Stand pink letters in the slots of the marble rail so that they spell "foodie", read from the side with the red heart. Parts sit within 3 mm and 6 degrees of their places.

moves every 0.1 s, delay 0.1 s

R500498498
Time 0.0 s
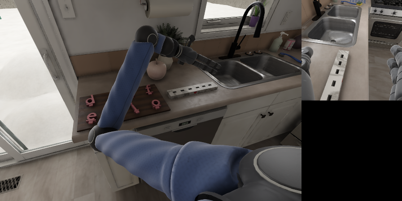C540 R573579429581543539543501410152t500408677i515590678m485590678e457621340 E469539

E509501
E533505
E567510
E601515
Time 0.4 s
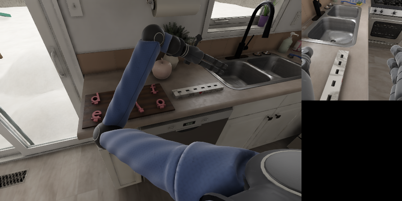C541 R594579421585543530533501406152t500408677i515590678m485590678e469621345 E476540

E625518
E635519
E630519
E611516
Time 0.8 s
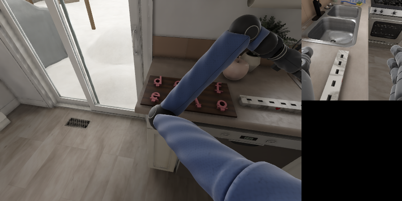C546 R680577349588543482480501402152t500408677i515590678m485590678e533619348 E507545

E577511
hold
hold
hold
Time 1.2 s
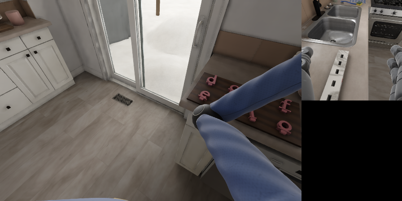C548 R704576301581543460455501411152t500408677i515590678m485590678e562619337 E521547

hold
hold
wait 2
B500502498
B501506491
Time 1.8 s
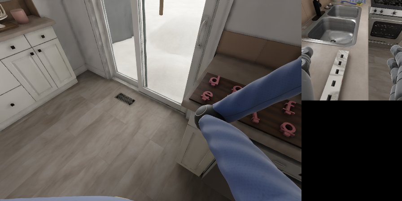C548 R705576299580543459454501411152t500408677i515590678m485590678e563619337 E522547

R498498500 B503513482
B505521472
B507528462
B508534453
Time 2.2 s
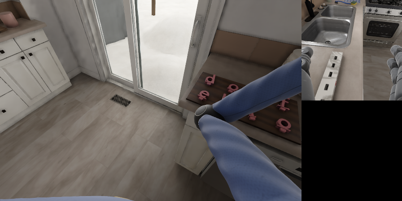C548 R704577299580543459454501411152t500408677i515590678m485590678e563619337 E522547

B510539445
B512544437
B513549431
B514554426
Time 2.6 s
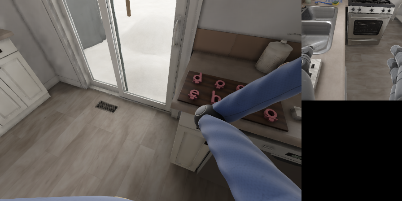C548 R705577299580543459454501411152t500408677i515590678m485590678e563619337 E522547

B515556422
B516558419
B516559417
B516560417
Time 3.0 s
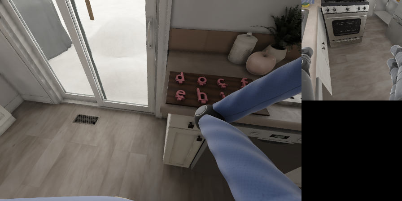C548 R705576299580543459454501411152t500408677i515590678m485590678e563619337 E522547

B516559418
B516558419
B515555424
B514551428
